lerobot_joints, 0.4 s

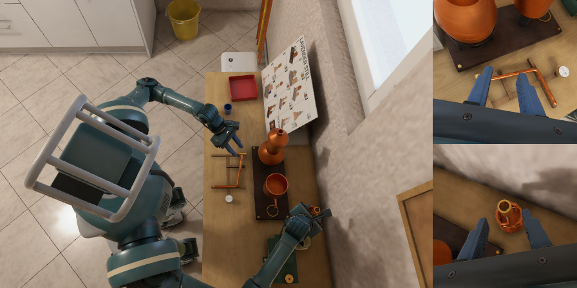R joints 46 35 -45 90 -137 65 18, 618 -192 146, 59 21 -78, 33 -94 -1, 48. L joints 22 49 -37 124 -125 62 -2, 432 133 143, 42 -52 -75, -78 -62 0, 35. Torso joints 454. Base. Camera 225 -287 1233, 11 39 -91, 96 -29 -1
{"right_j1.pos": 45.5, "right_j2.pos": 35.4, "right_j3.pos": -45.3, "right_j4.pos": 89.6, "right_j5.pos": -137.2, "right_j6.pos": 64.6, "right_j7.pos": 18.4, "right_grip.pos": 44, "left_j1.pos": 22.3, "left_j2.pos": 49.4, "left_j3.pos": -36.9, "left_j4.pos": 123.6, "left_j5.pos": -124.7, "left_j6.pos": 61.9, "left_j7.pos": -1.6, "left_grip.pos": 32, "t1.pos": 453.6, "forward.pos": 0.0, "left.pos": 0.0, "turn_left.pos": 0.0}

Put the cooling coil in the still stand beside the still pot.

{"right_j1.pos": 46.0, "right_j2.pos": 32.3, "right_j3.pos": -46.4, "right_j4.pos": 83.2, "right_j5.pos": -138.1, "right_j6.pos": 61.0, "right_j7.pos": 16.2, "right_grip.pos": 44, "left_j1.pos": 22.3, "left_j2.pos": 49.4, "left_j3.pos": -36.9, "left_j4.pos": 123.7, "left_j5.pos": -124.7, "left_j6.pos": 61.9, "left_j7.pos": -1.6, "left_grip.pos": 32, "t1.pos": 453.6, "forward.pos": 0.0, "left.pos": 0.0, "turn_left.pos": 0.0}
